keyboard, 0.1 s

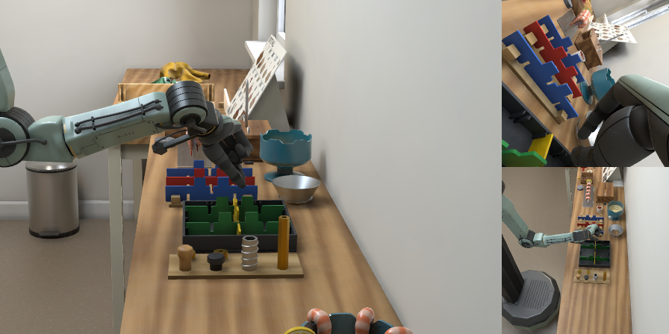R -15 496 1688, 50 86 14, 1 -17 99, 3, tips 19 40 148, 21 72 150, 8 53 89, -13 48 80. Camera 591, 0 27 96, 100 -2 0

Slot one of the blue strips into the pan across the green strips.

> a8 r5 w21 x1
